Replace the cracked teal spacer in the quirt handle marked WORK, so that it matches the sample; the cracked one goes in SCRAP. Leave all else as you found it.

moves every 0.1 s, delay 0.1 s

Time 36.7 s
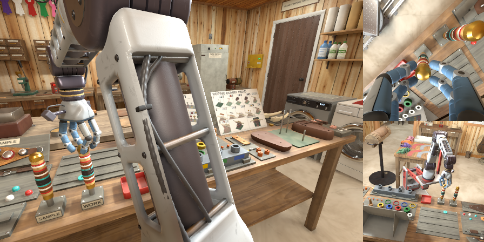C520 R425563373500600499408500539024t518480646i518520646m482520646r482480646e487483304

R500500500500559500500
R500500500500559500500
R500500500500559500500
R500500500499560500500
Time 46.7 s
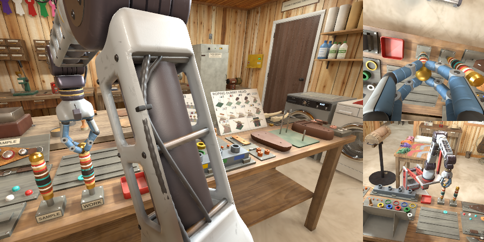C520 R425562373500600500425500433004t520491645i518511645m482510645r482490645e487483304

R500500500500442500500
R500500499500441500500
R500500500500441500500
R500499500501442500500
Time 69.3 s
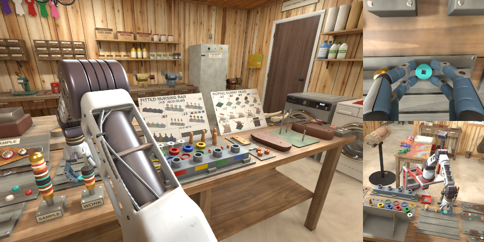C520 R402610400500600499409500459025t519479647i518520647m482520647r482480647e460511335

Rt500505500i500495500m500495500r500505500
Rt500502499i500497499m500497499r500502499
Rt500505498i500492497m500492497r500508497
Rt500506497i500490496m500490496r500509496
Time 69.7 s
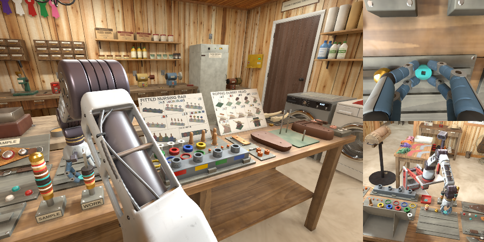C520 R402610400500600499409499459015t519485647i518516647m482515647r482485647e460511335

R500498500i500491497
R500494500i500492497m500492497
R500488500
R500481500
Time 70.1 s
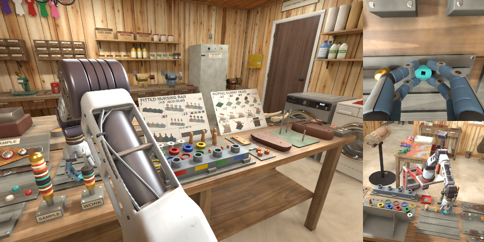C520 R402609400500600500409499459013t519486646i518514646m482514646r482486646e460511335

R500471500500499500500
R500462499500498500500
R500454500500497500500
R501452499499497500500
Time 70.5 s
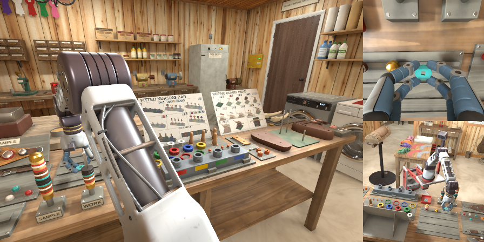C520 R401597400499600500409499458013t519486646i518514646m482514646r482486646e462508332

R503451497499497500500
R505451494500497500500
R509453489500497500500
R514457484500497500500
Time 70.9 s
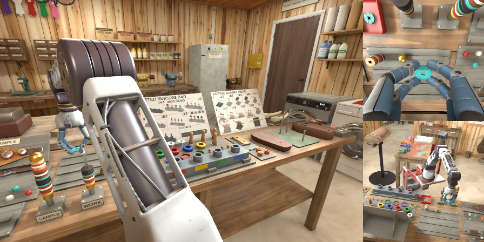C520 R403576399499600499411499454013t519486646i518514646m482514646r482486646e465503329

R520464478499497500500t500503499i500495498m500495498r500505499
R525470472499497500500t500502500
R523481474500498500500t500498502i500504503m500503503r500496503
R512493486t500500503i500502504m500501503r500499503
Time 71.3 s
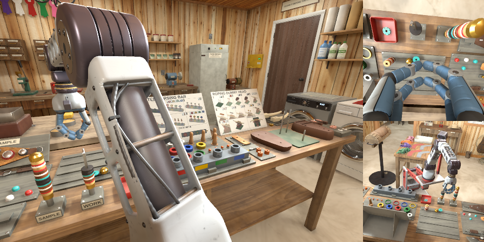C520 R411559390499600499413498450000t519491644i518506643m482507644r482493644e474493319

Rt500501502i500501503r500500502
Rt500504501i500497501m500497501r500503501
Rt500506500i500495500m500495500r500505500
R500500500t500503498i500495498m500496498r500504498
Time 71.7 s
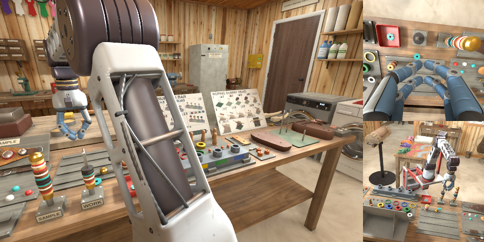C520 R414557386499600499414499449001t519492647i518508647m482508647r482492647e477490316

Rt500507497i500490496m500490496r500510496
R501505502498500499500t500505497i500492496m500492496r500508496
R503516506494501497500t500494500i500504499m500504499r500496499
R504526509490503495500t500481500i500518500m500519500r500482500
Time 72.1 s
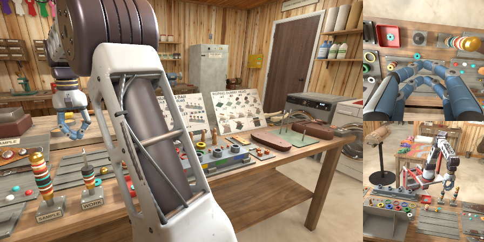C520 R414558386500600498414499449000t519494646i518506646m482506646r482494646e476491317

R505531511489503494500t500477500i500524500m500524500r500476500
R505534511489503493500m500520501r500480501
R505535510490503493500
R504536509491503494500t500497500i500505500
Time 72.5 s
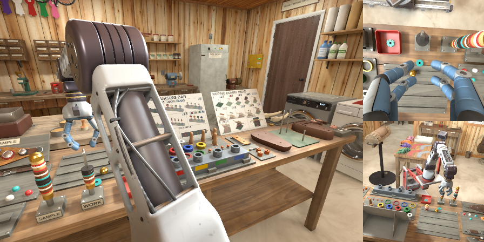C520 R416571390508598482412499453037t519472646i518526646m482526646r482474646e470500328

R504534507493502496500
R504534505495502497500
R503532502
R502532500
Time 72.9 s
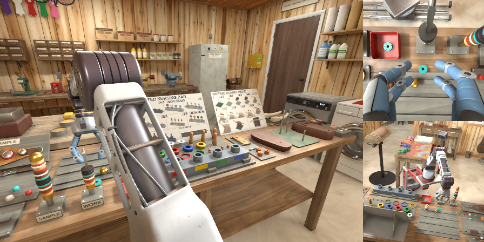C520 R418586393514595471410500457045t519470646i518530646m482530647r482470647e466509337

R502531499
R501531499
R501527498
R500519498
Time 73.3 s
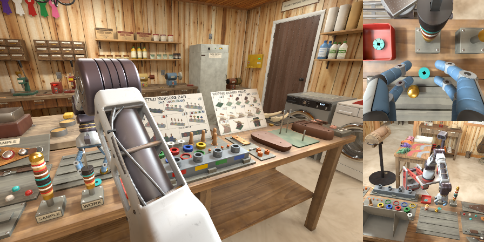C520 R419600393514595471410500457045t519470646i518530646m482530647r482470647e465511339

R500509499
hold
hold
hold
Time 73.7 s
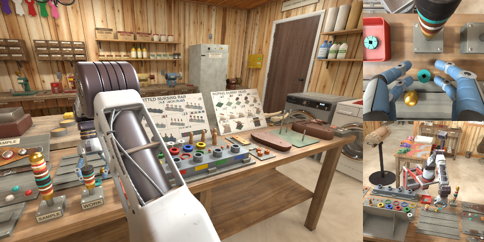C520 R420605392514595471410500457045t519470646i518530646m482530647r482470647e464512340

R500507500m500499500r500501500
R500514499t500504499i500494499m500493499r500506499
R500514499t500501500i500499500m500499500r500501500
R500509499t500502500i500497500m500497500r500503500
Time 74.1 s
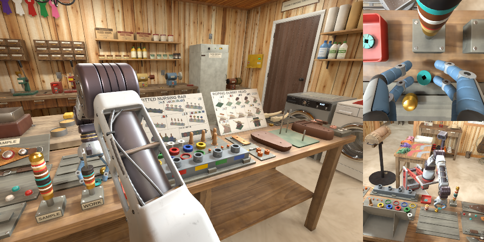C520 R420609392514595471410500457041t519471646i518528646m482527646r482473646e464513340

R500506500t500505499i500493499m500493498r500508498
R500504500t500502500i500498500m500497500r500502500
R500502500t500504501i500496501m500495501r500504501
Rt500506501i500495501m500502501r500498501
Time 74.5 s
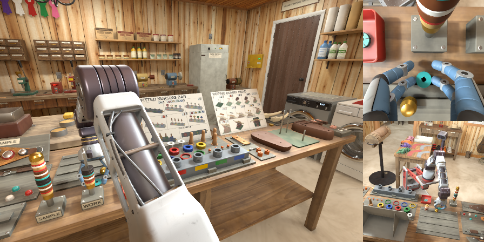C520 R420611392514595471410500457034t519474646i518524646m482524646r482476646e463514341

Rt500504500i500496500
Rt500505500i500495500
Rt500505500i500495500
hold
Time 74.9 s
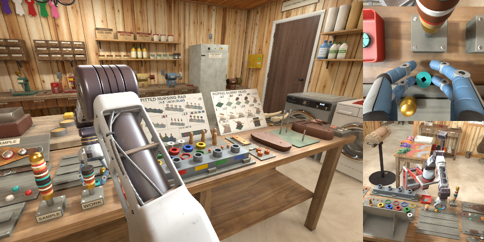C520 R420611392514595471410500457024t519480647i518520646m482525647r482475646e463514341

Rt500505500i500495500
Rt500505500i500495500
Rt500505500i500495500
Rt500505500i500495500
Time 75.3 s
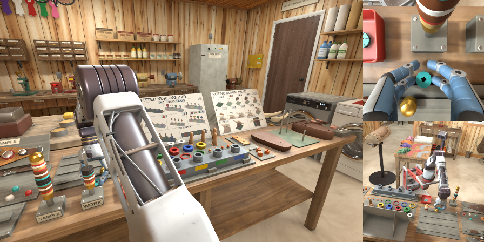C520 R420611392514595471410500457011t519487647i518514647m482525647r482475646e463514341

Rt500505500i500495500
Rt500505500i500495500
Rt500505500i500495500
Rt500504500i500495500
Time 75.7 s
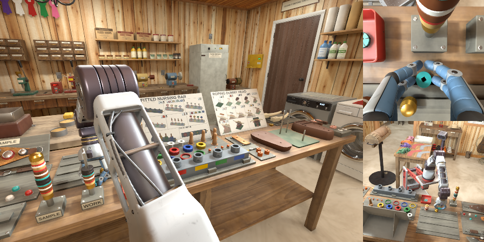C520 R420611392514595471410500457000t519493647i518508647m482525647r482475646e463514341

Rt500503499i500495498m500494499r500505499
Rt500506496i500490495m500489497r500511497
Rt500504498i500494497m500493499r500507499
Ri500495498
hold
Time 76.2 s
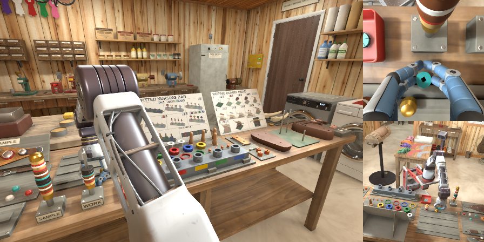C520 R420611392514595471410500457000t519494646i518506646m482523646r482477646e463514341

hold
hold
hold
Rt500503499i500496498
hold
hold
Rt500503498
hold
hold
Rt500502499
hold
hold
Ri500496498
hold
hold
hold
hold
hold
hold
hold
hold
hold
Ri500497499
hold
hold
Rt500502499
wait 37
Ri500496499
Ri500496499
Ri500496498
hold
hold
hold
hold
hold
hold
hold
hold
hold
R500497500
R500493500
R500489500500505499500
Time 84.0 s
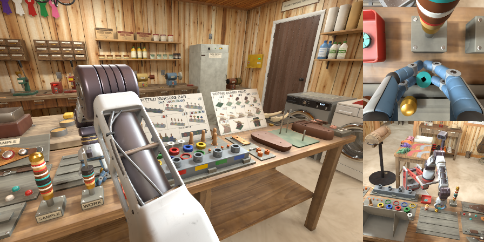C520 R420610392514595471410500457000t519494646i518507646m482523647r482477647e463514340

R499487501500510498500
R497485502498512500500
R495486502497514502500
R491492503496515502500
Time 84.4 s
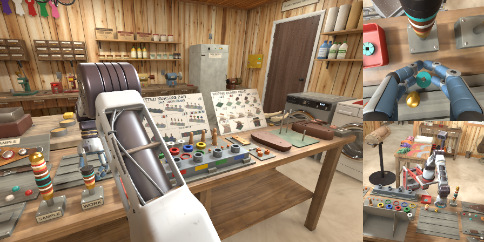C520 R418604392510594468404500471000t519494646i518507646m482523647r482477647e464513340

R487497505496515502500
R485500506495514502500
R484499506495514502500
R484501506494514501500
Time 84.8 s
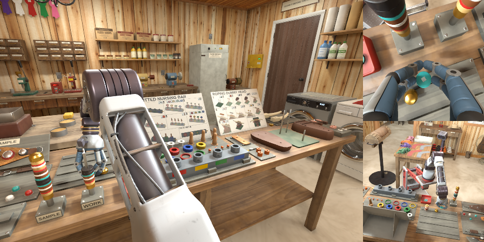C520 R412603394499592461400496493000t519494646i518507646m482523647r482477647e465516344

R485500506494514501500
R485501506494514501500
R485500506494514501500
R486502505493514501500
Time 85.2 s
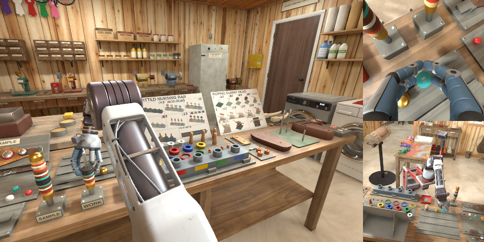C520 R405603396489588454401495515000t519494646i518507646m482523647r482477647e463523349

R488504504493513501500
R492507503495510499500
R496509502497508498500
hold
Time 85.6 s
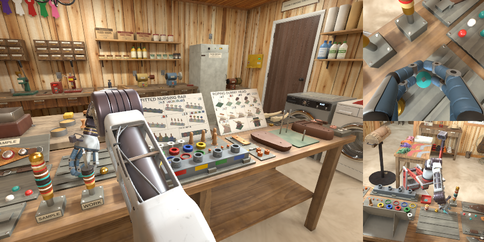C520 R401605398481584449405498532000t519494646i518507646m482523647r482477647e462528353

R500502500500501499500
hold
hold
hold
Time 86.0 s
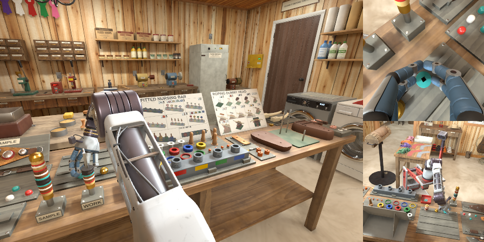C520 R401606398481584449406500534000t519494646i518507646m482523647r482477647e462529353

hold
Ri500497499
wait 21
R500502500
R500504500
R500505501
R500504501
Rt500496500i500503500m500497499r500502499
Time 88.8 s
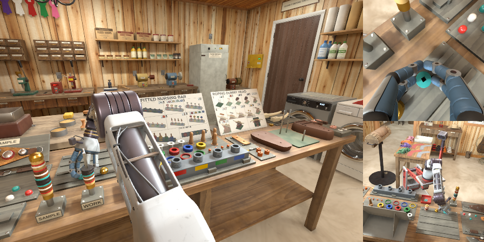C520 R401607398481584449406499534000t519494646i518507646m482523647r482477647e462530353

Rt500483501i500516501m500503500r500497500
Rt500476501i500524501m500506500r500494500
Rt500480500i500521500m500507500r500493500
Rr500495500
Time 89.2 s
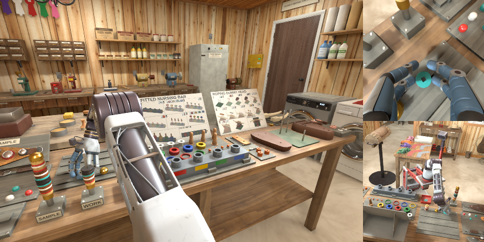C520 R401608398481584449406499534023t519479647i518519647m482526647r482474647e462530353

hold
Rm500501500
R500499500t500501500i500499500
R500496500i500499500
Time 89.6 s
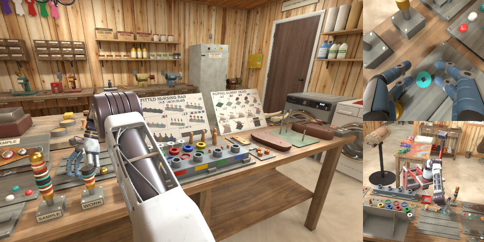C520 R401608398481584449406500534046t519469646i518531646m482531647r482469647e462530353

R500493500501499500500
R500493500505495502500
R500495500510490503500
R500495500512488503500
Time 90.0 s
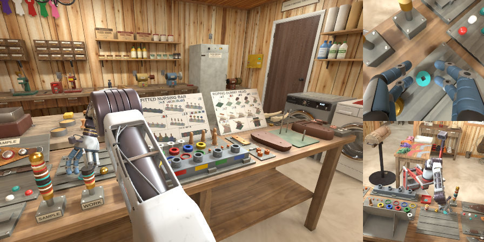C520 R401605398482586453404496529044t519470647i518530646m482531647r482469647e462528352

R500495501513487502500
R500496501513487501500
R500497501512487501500t500502500i500498500m500498500r500502500
R500498501512486501500i500497500m500496500r500503500
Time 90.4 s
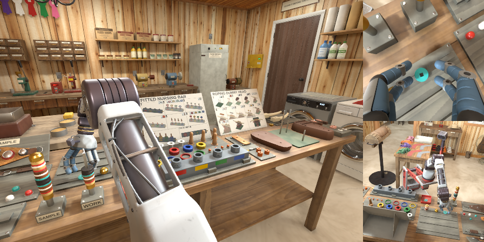C520 R401604399488594467401490508044t519470647i518530646m482531647r482469647e462521346

R501499501512486500500t500506499i500492498m500491498r500509498
R501499500511486499500t500501500i500499500m500498500r500502500
R500499501511486499500m500501500
R500500501511486498500
